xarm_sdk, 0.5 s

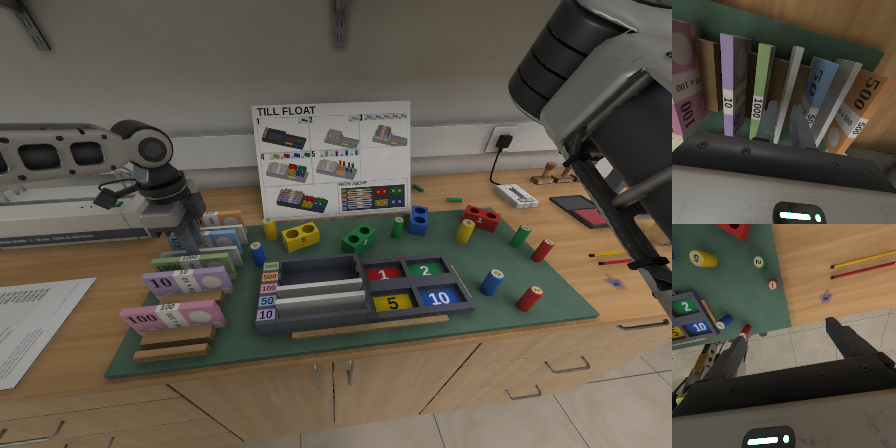R 381 -527 221, 0 0 -100, 0 -100 0, 110. L 505 226 85, 0 0 -100, 100 -1 0, 20. Base. Camera 124 -11 434, 76 -10 -65, -13 -99 0
right.set_servo_cartesian([380.8, -527.2, 221.5, 180.0, 0.0, 0.0])
right.set_gripper_position(850)
left.set_servo_cartesian([505.0, 225.8, 84.8, -179.9, -0.1, 89.3])
left.set_gripper_position(153)
base.move(0.0, 0.0, 0.0)

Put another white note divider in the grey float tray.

right.set_servo_cartesian([381.0, -527.1, 221.4, 180.0, 0.0, 0.0])
left.set_servo_cartesian([506.3, 225.7, 64.8, -180.0, -0.1, 89.3])
base.move(-0.1, 0.0, 0.0)
